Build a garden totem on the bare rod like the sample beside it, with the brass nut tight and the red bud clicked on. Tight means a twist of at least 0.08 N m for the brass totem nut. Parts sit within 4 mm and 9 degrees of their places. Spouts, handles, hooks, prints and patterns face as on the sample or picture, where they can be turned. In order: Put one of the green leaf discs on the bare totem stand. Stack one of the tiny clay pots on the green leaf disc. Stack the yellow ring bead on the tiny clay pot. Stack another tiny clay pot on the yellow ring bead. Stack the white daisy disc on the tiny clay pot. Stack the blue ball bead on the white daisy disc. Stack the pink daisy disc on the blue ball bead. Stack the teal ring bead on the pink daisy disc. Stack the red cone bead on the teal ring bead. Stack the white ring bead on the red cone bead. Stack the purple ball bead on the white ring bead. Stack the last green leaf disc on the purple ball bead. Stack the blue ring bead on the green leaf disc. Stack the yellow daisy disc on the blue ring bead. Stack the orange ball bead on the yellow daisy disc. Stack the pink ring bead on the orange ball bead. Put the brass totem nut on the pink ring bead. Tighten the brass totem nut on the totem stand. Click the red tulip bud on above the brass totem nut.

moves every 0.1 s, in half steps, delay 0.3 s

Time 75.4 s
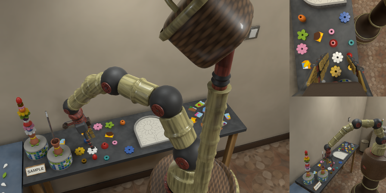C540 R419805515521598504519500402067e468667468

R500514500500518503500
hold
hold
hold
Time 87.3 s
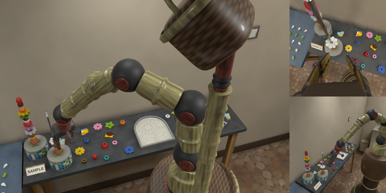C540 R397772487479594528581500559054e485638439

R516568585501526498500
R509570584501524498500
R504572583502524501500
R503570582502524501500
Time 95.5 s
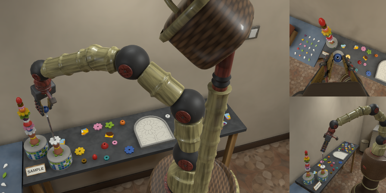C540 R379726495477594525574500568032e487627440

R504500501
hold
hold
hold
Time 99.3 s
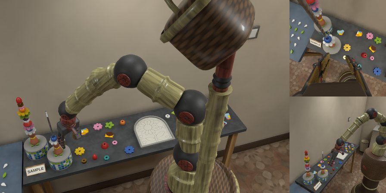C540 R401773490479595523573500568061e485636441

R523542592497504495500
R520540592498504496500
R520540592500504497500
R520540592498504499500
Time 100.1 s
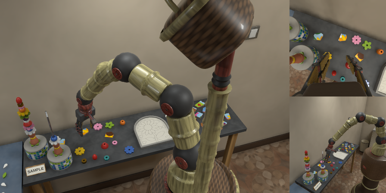C540 R414794530485598516577501564061e480652470

R521546585501504498500
R521544577500502500500
R518540564498502499500
R513534546
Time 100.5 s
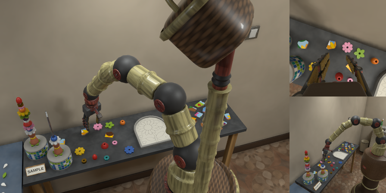C540 R418804550487598516578500562061e479664483

R509526526501502498500
R505512510
hold
hold
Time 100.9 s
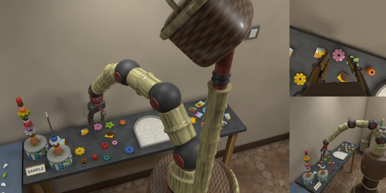C540 R421813561488598514579501561061e479674491

hold
hold
hold
R498496496
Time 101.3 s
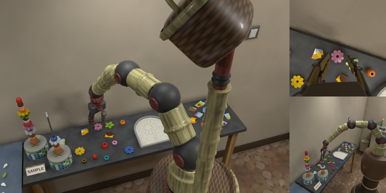C540 R421813561488598515579500561061e479674491

hold
hold
hold
R500514497
R497532497500498500500
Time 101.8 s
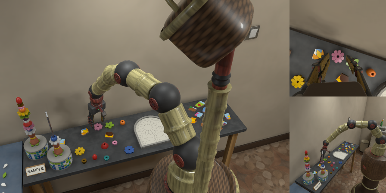C540 R421813561488598515579500561061e479674491

R498536496
R500524497
R501510498
hold
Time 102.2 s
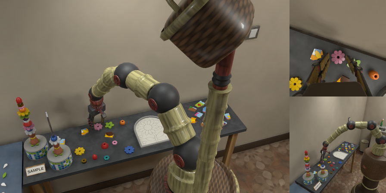C540 R420819561489598514579500562061e477679492

hold
R501496498502500501482
hold
hold
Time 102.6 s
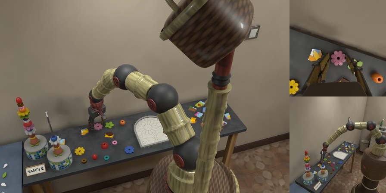C540 R420821561488598515579500562061e477680492

hold
hold
hold
hold
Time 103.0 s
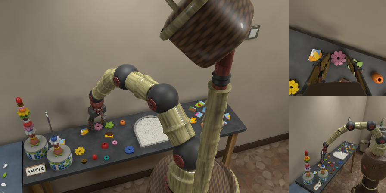C540 R420821561488598515579500562054e477680492

hold
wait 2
R500476494
R496452489
R485426474
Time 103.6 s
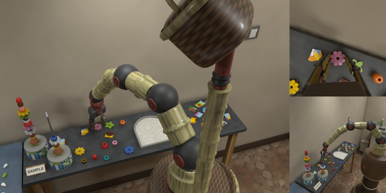C540 R420821561488598515579500562053e477680492

R480416456498498499500
R472408447
R471408445500498500500
R471408445500498500500
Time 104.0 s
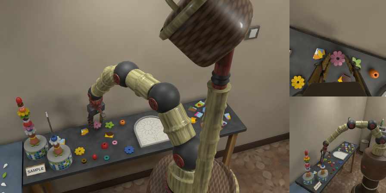C540 R418811557488598515579500562053e478669487

R472406447498496499500
R473402449
R474402451
R476402452500498500500
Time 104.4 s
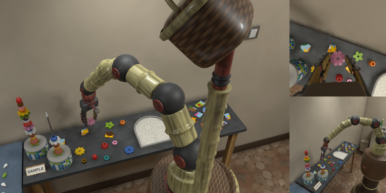C540 R412792546488598515578500563053e479655477

R476402452500496500500
R474398454
R474400454497498500500
R474400454497496500500
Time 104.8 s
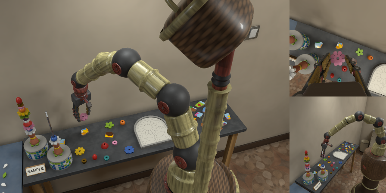C540 R407775537488598515576500564053e481646469

R473400455
R471400454500498500500
R468404451
R465408446500498500500
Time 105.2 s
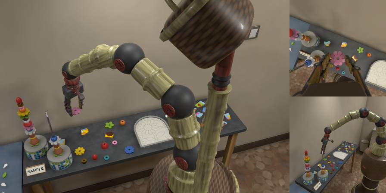C540 R401752526487598514575500567053e485634459

R461414442
R455424436
R450438432
R449462431
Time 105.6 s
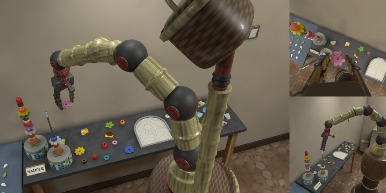C540 R394732516487598515574500567053e486628451

R450482435
R464504453
R480514472
R494512489
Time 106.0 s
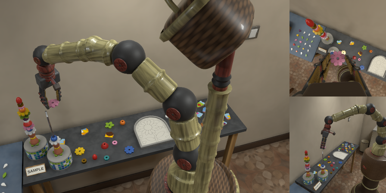C540 R382722502487598515574500567053e482627446

hold
hold
hold
R503496500
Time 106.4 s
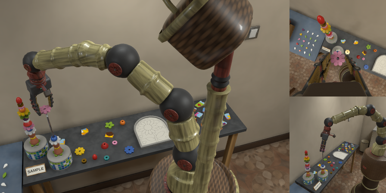C540 R378725496487598514574500568053e480628445

hold
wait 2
R504496501
hold
R504496501
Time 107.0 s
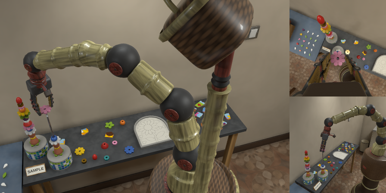C540 R378724496487598514574500568053e480628445

hold
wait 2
R503498500
R503502500
R503504500
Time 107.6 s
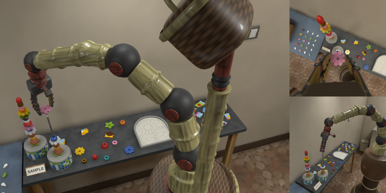C540 R378724496487598514574500568053e480628445

R503504500
R503504500
R503506500
R503506500
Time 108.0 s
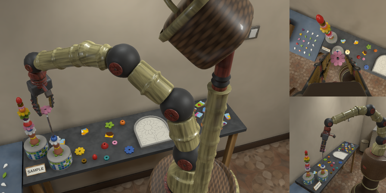C540 R378726496487598514574500568053e480629445

R503504500
R503504500
R503504500
R503502500
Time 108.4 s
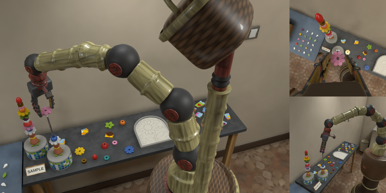C540 R378727497487598514574500568053e479629445

hold
hold
R504524498503500503500
R504554498508500507500
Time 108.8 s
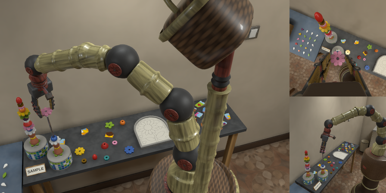C540 R378728497487598514574500568053e479629445

R505582497514500512500
R505590497520502517500
R507598495515504516500
R504596495509502511500
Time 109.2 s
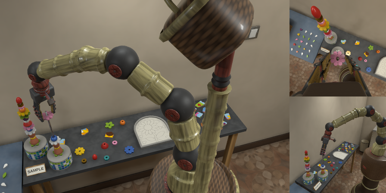C540 R378736496484597518574500567053e479630445

R503590500505502504500
R503578500
R503556500
R503536500
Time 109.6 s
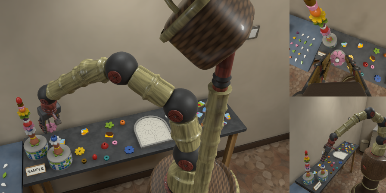C540 R379760496476593528575500566053e476637444

R506516500
R503502500499500502515
R503496500
hold
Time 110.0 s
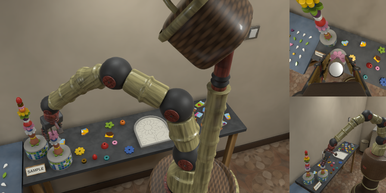C540 R379769496476593528576499565053e473641445

hold
hold
hold
hold
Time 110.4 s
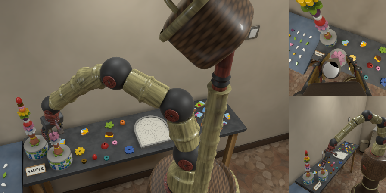C540 R379769496476593527576500566066e473641445

hold
R519488482
R534480464
R546474453500498500500
R552478453498492499474
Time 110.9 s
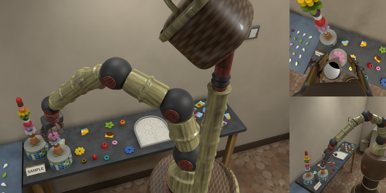C540 R379769496476593527576500565069e473641445

R556494464497480497500
R560510483498472496500
R567528500497466495500
R568538507495464496500
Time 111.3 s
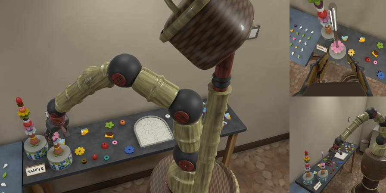C540 R389765486475593526573500569069e481635440

R568542514495464496500
R565544517497464495500
R558546519498464493500
R552546519500464494500
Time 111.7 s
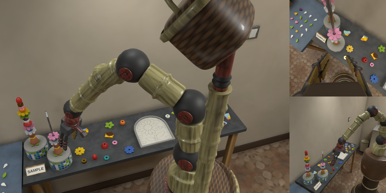C540 R404773486472595516550500586053e488631443

R548544521500462494500
R550544522500462494500
R551546523500464494500
R554550523500464494500
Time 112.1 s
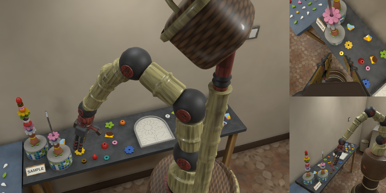C540 R415783490473596508526500597043e489635449

R554550523501462496500
R556552525501462496500
R557554526501464496500
R557558523501464496500
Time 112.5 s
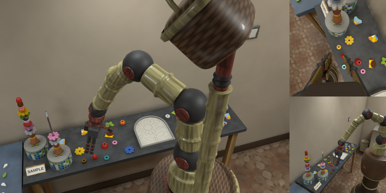C540 R425793494475597500502500600043e491641455

R549556519501466496500
R539548513503470497500
R525536508503478497500
R514524502501486498500
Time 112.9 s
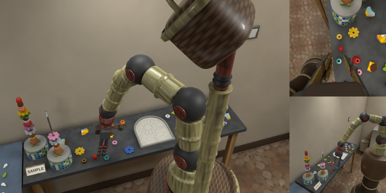C540 R437807500479598493473501596043e493652464

R506512500501492498500
hold
hold
hold
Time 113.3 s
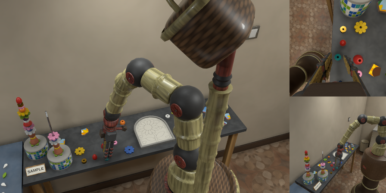C540 R441814501481598491461501592043e492657467

hold
hold
R500496497
hold
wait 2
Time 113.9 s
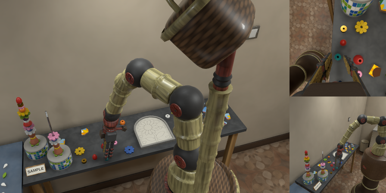C540 R441813501481598492461500592043e492657467

R501516498
R500532500502500501495
R501536498
R500524500
R503512497
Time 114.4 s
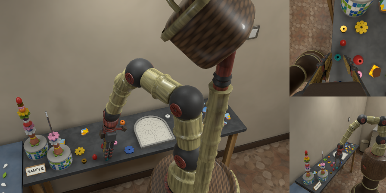C540 R441816501481598492461500592043e491660468

hold
hold
R501500498500500500481
hold
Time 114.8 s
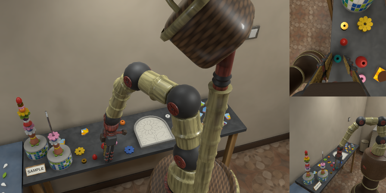C540 R441821501481598492461500592038e490662469

hold
hold
hold
hold
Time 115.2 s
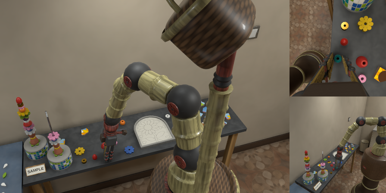C540 R441821501482598491461501592029e489662470

hold
hold
R498472499502504501500
R493444499502510501500
R477416496500516500500
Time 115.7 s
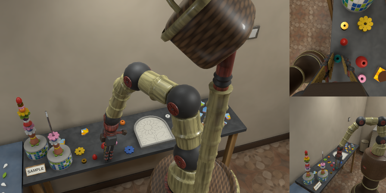C540 R441821501481598492461500592029e489662470

R461406493500522500500
R447400494500528500500
R444402494497530500500
R447400494497530500500
